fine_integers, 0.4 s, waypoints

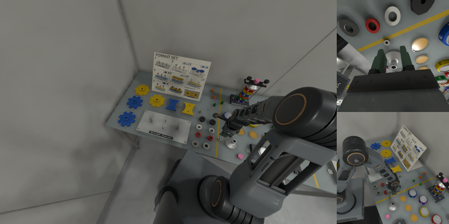R 403 52 935, 0 0 -100, 100 6 0, 35. Base. Camera -3 204 1600, 43 28 -86, 55 -84 0
40337,5218,93522,-21548,-22834,50,3531,0,0,0

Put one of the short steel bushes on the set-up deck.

38343,4672,92872,-18895,-25058,63,3531,1,0,0
